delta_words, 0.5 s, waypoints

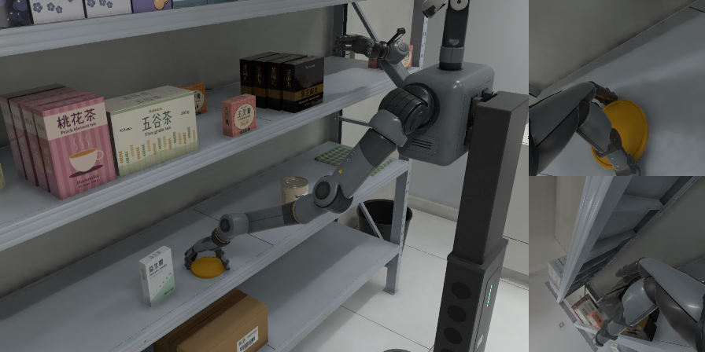R 306 313 1777, -55 6 -83, -80 -31 51, 96, tips 17 -13 122, 29 106 124, 6 107 125, -18 107 121. L -211 964 1414, -2 100 7, 95 4 -30, 96, tips 17 24 116, 29 -107 123, 6 -111 123, -18 -102 121. Camera 976, -1 41 91, 100 2 0

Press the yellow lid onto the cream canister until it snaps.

R left 1 L right 4 down 3 near 1 tipright 1t499505498i502487491m500488491r498479491
